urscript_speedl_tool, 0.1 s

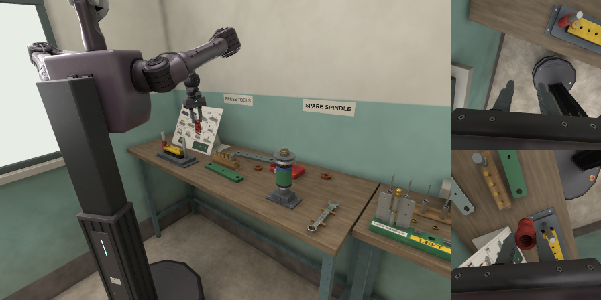R -177 302 1206, 0 100 0, -87 0 -49, 31. L -616 245 1322, 0 100 0, 87 0 -50, 38. Base. Camera 561, -3 37 93, 100 8 0

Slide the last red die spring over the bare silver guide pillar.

speedl(in_tool([-0.155, 0.175, -0.012, 0.01, 0.03, -0.03]), a=5) # right
rq_move(255) # right
speedl(in_tool([-0.002, -0.003, 0.000, 0.00, 0.00, 0.00]), a=5) # left
rq_move(166) # left
set_base([0.000, 0.000, 0.00])
